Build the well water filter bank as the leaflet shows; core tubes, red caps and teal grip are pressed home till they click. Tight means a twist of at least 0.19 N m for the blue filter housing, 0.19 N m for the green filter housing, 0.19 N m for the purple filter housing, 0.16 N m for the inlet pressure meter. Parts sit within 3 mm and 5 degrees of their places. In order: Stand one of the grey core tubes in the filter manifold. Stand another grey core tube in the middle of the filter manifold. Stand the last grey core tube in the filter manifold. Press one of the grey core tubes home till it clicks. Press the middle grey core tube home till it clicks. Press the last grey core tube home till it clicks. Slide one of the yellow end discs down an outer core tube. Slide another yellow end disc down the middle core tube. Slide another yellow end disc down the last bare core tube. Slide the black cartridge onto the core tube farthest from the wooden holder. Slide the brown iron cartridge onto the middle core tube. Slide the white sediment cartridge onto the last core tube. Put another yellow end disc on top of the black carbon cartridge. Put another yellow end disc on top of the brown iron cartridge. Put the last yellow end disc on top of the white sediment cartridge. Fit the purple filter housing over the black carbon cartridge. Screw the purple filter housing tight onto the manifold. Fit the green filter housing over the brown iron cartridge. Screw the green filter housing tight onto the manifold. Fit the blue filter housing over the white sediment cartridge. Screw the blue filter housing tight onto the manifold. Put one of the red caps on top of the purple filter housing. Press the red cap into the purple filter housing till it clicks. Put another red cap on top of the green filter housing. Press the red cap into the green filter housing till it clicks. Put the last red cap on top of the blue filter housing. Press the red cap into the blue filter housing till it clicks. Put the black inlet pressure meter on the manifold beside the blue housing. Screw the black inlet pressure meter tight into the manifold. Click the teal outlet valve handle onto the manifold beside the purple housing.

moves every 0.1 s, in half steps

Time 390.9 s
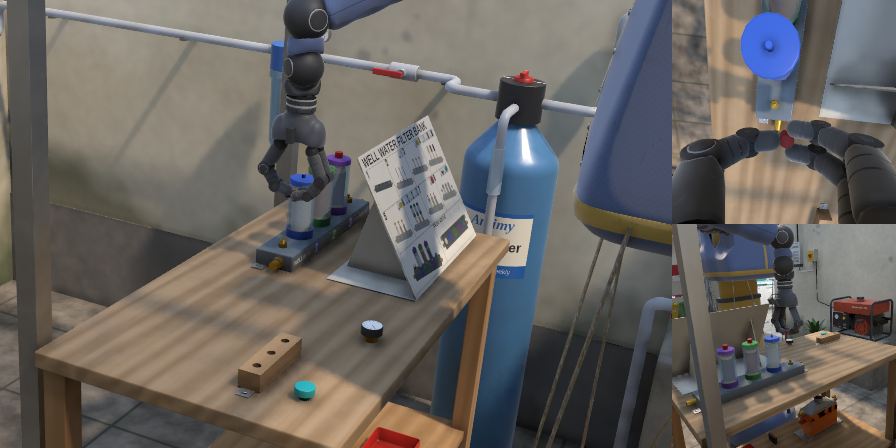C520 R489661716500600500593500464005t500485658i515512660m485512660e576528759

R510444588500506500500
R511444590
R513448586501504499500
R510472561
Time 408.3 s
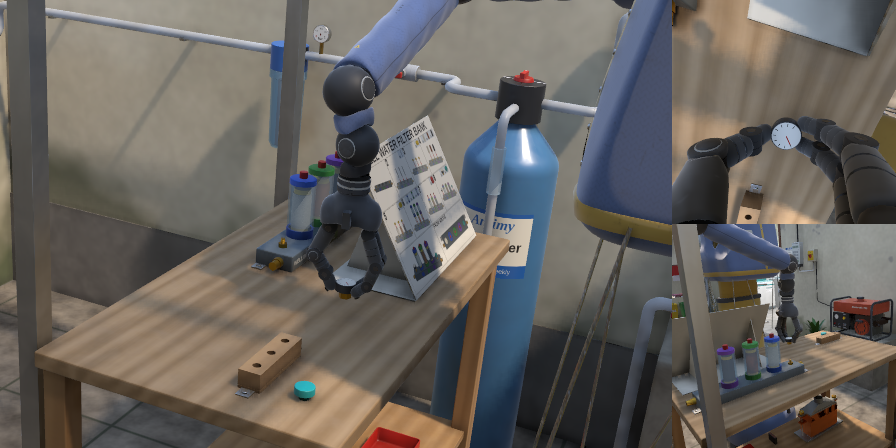C520 R515681666501600500598499478029t500474676i515527678m485526678e562546749

R461476568501506501500i500488497
R463478563501506501500
R463478561501506501500
R463476563501504501500
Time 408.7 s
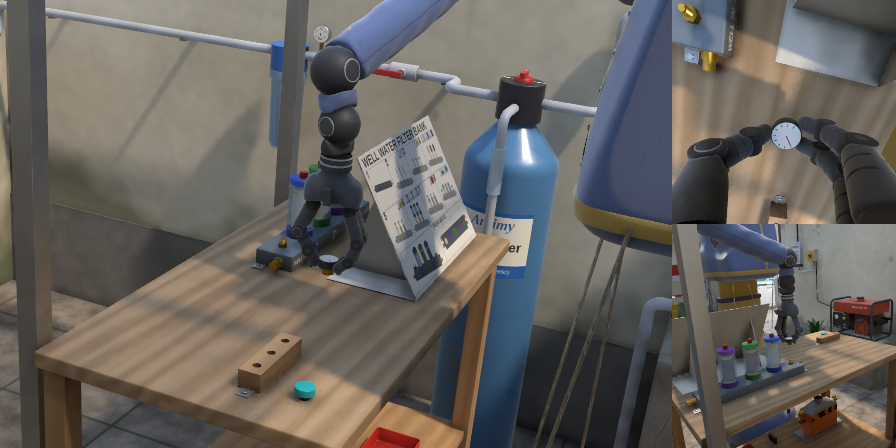C520 R507677680500600500597500475029t500474676i515527678m485526678e568542753

R461476568500506500500e520476517
R463476566500506500500
R464476562
R466478558501504501500
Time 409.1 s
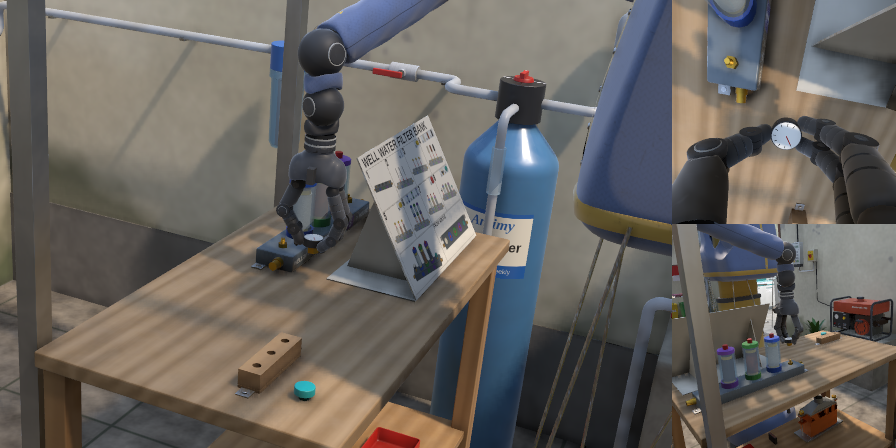C520 R499673695500600500596500471029t500474676i515527678m485526678e572537757

R463478561501506501500
R458474570503506500500
R454472580503506500500
R460474572500504500500e503482503
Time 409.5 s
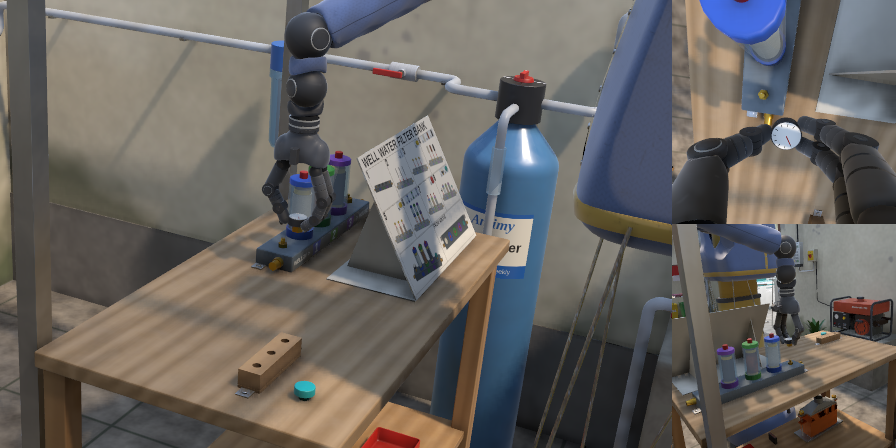C520 R490668711500600500594500467029t500474676i515527678m485526678e574534758

R466478558500504500500
R477482540
R486488523
R494492511
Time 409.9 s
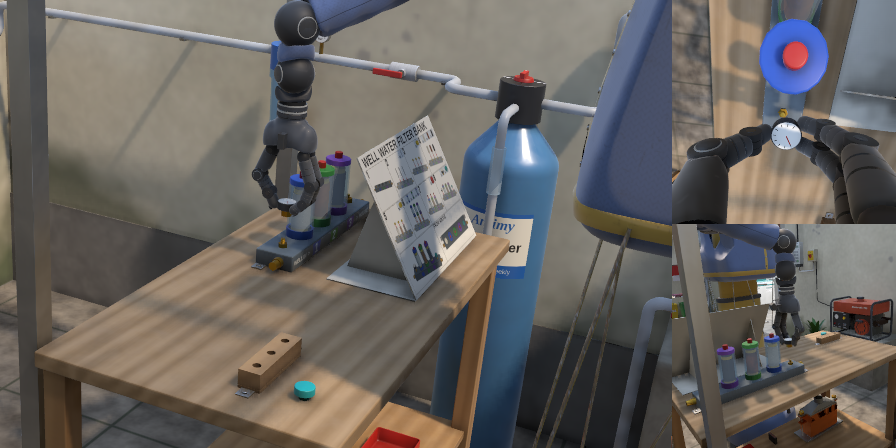C520 R485665720501600500594499466029t500474676i515527678m485526678e574531758

R497494503
hold
hold
hold
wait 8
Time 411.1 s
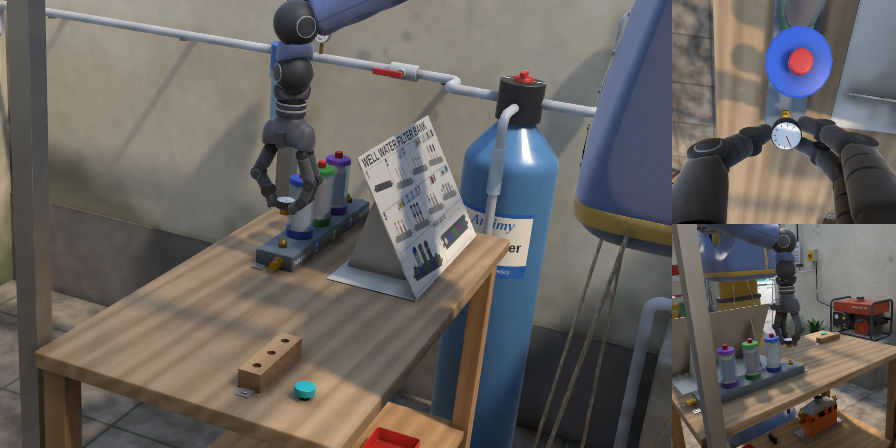C520 R485665721500600500594500466029t500474676i515527678m485526678e574531758

R501512499
R501528499499500499500
R501540499
R500542497
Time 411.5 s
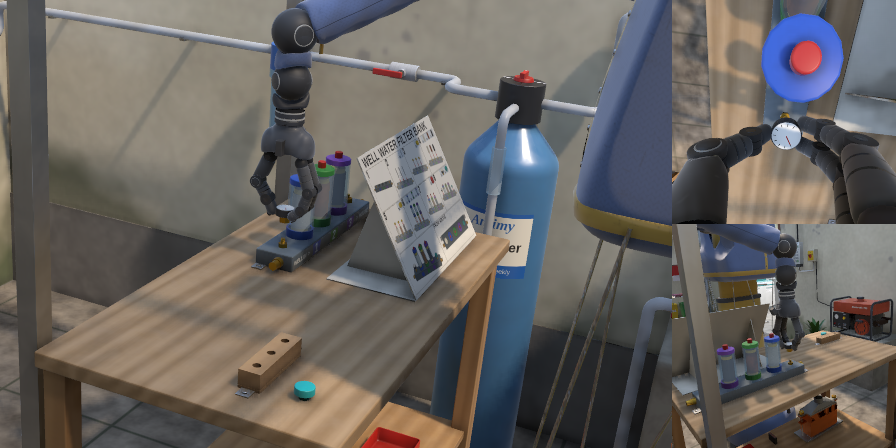C520 R485669722501600499594499466029t500474676i515527678m485526678e573534757

R502538496
R500528497500500500500
R500512497
hold
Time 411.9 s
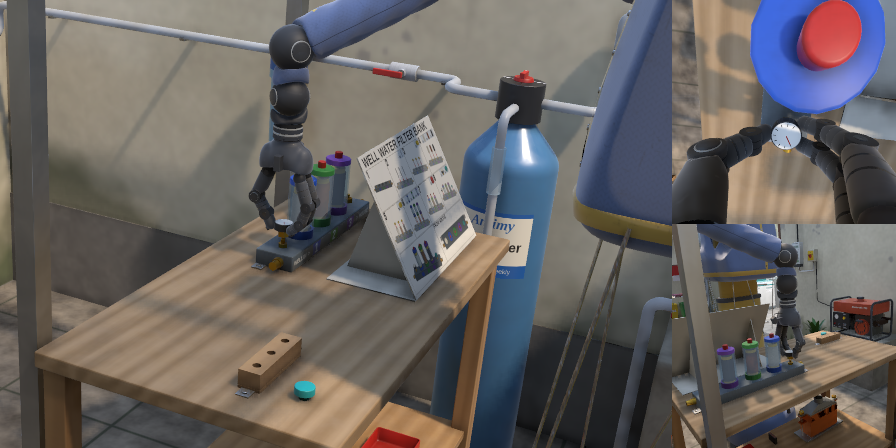C520 R485677721502600499594498466029t500474676i515527678m485526678e571538756

hold
hold
R500502497
R500506497
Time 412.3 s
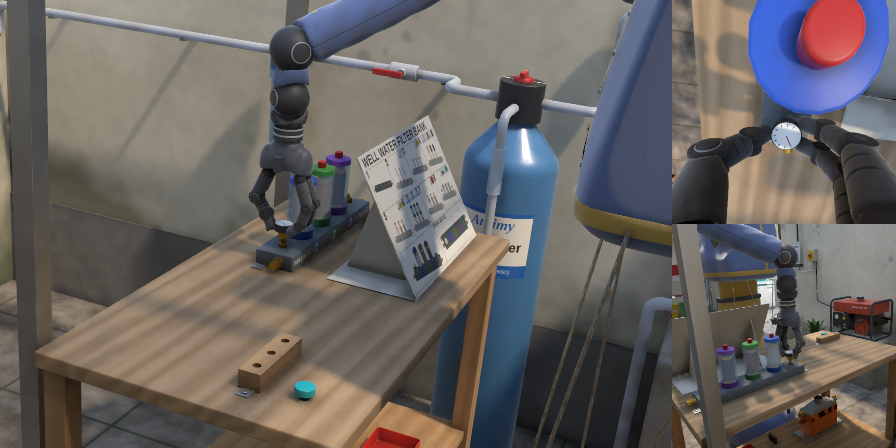C520 R484678721501600499594498466029t500474676i515527678m485526678e571539756

R500508497
R501506499
R503508497
R502506496
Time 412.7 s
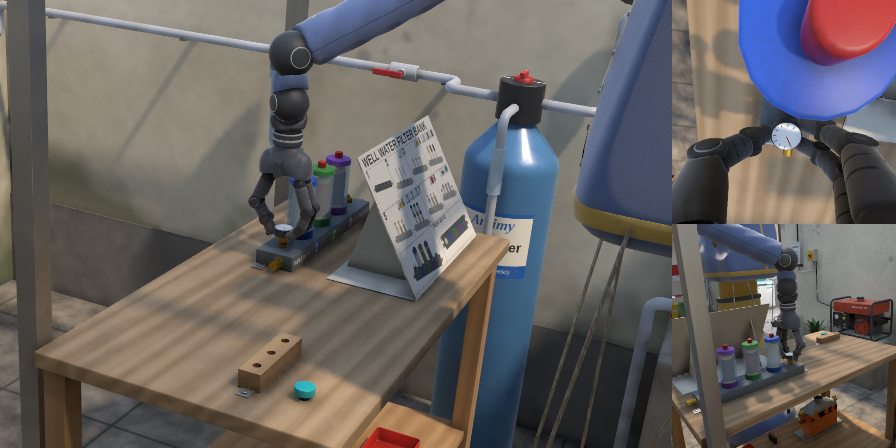C520 R485680721501600499594498466029t500474676i515527678m485526678e571540756

R501496499
hold
hold
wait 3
R501496499500504500500
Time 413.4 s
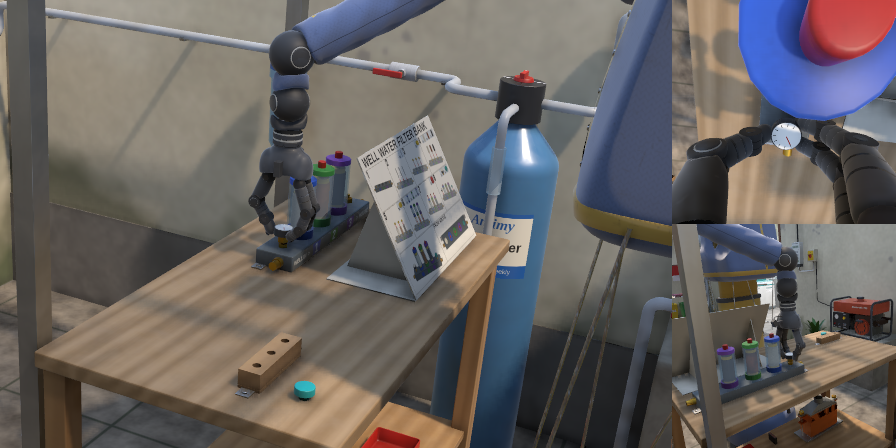C520 R485680721501600499594498466029t500474676i515526678m485526678e571540756

R501498499500528500500
R501498499500552500500
R501498499500564500500
R501498499501568499500
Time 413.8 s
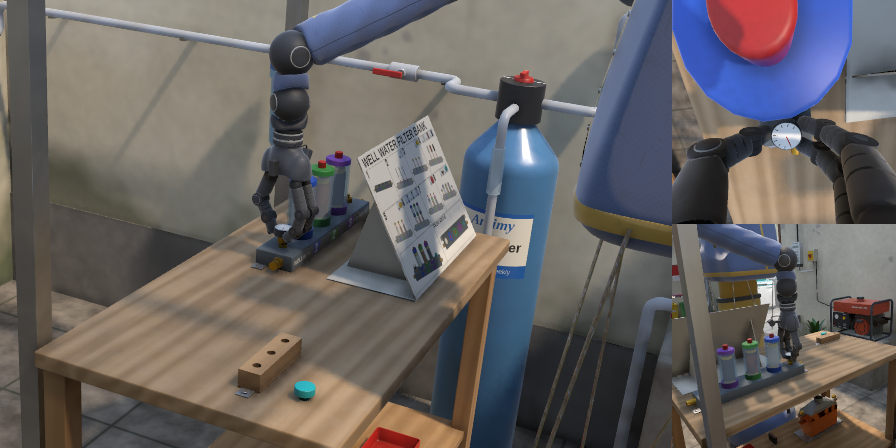C520 R485680722501600499582498443029t500474676i515526678m485526678e573543757

R503498497503568500500e506520500
R503498497501566501500t500509497i500490497m500493498
R503498497500566500500t500503499i500497499m500498499
R503498497500562500500t500499500i500501500m500501500
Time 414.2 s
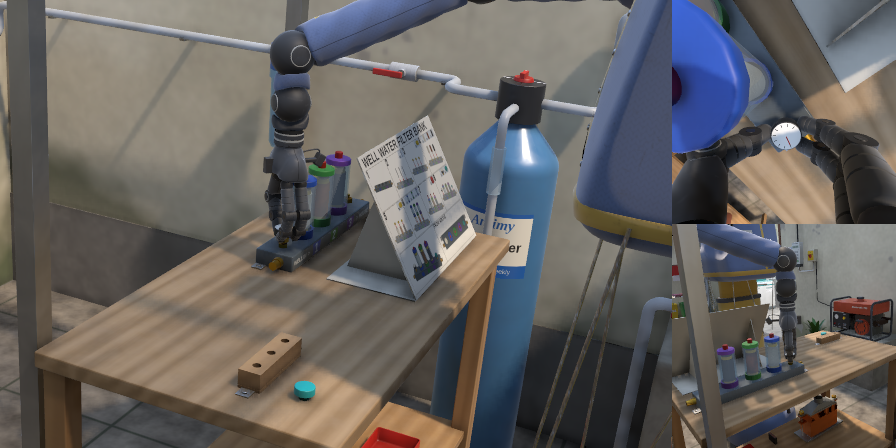C520 R485680722501600499539499408030t500474676i515526678m485526678e575547757

R503498497500540500500t500498500i500503500m500502500
R500498497500508500500t500497500i500504500m500504500
R500498497500460500500t500497500i500504500m500504500
R499496496500422500500t500497500i500503500e483476494
